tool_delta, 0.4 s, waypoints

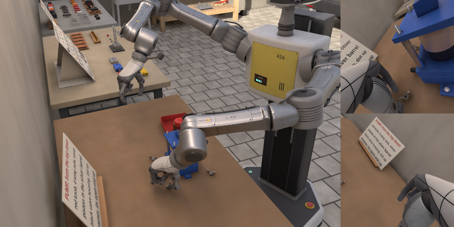R -180 614 1190, 0 100 0, -75 0 -66, 41, tips 13 11 130, 16 90 132, 7 47 80, -11 44 71. L -50 765 834, 0 100 0, 87 0 -48, 12, tips 16 -31 123, 18 -70 123, 7 -47 80, -11 -43 71. Camera 785, -2 51 86, 100 5 0

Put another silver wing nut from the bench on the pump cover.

R499500500500500500499t500501500i501499500m500500500r500500500 L501499510500500500499t500500499i500501500m500500499r500500500
